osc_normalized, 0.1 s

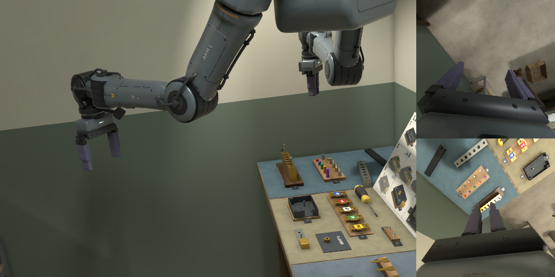R 356 -589 344, 0 1 -100, -14 99 0, 21. L 609 222 344, 0 0 -100, 0 100 0, 94. Camera -462 1088 777, 60 -75 -29, -80 -59 -12

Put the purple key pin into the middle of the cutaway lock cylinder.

[-0.061, -0.042, 0.012, -0.006, 0.008, 0.011, 0.56, 0.000, 0.000, 0.000, 0.000, 0.000, 0.000, -1.00]
